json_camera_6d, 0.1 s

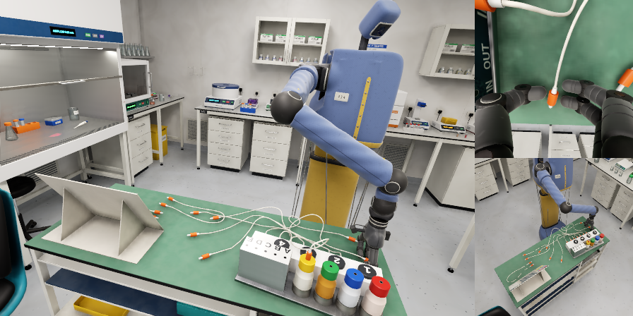R 494 402 981, -5 92 38, 26 -36 90, 24, tips 0 -24 158, 15 23 160, -15 23 160. Base. Camera 718, 6 -92 -38
{"arm": {"position": [0.494, 0.402, 0.981], "rotation": [-0.964, -0.144, 0.221, 0.259, -0.360, 0.896], "gripper": 0.024, "thumb": [0.000, -0.024, 0.158], "index": [0.015, 0.023, 0.160], "middle": [-0.015, 0.023, 0.160]}, "base": [0.000, 0.000, 0.000]}

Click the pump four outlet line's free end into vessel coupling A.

{"arm": {"position": [0.493, 0.403, 0.981], "rotation": [-0.965, -0.144, 0.221, 0.259, -0.359, 0.897], "gripper": 0.019, "thumb": [0.000, -0.019, 0.158], "index": [0.015, 0.018, 0.160], "middle": [-0.015, 0.018, 0.160]}, "base": [0.000, 0.000, 0.000]}
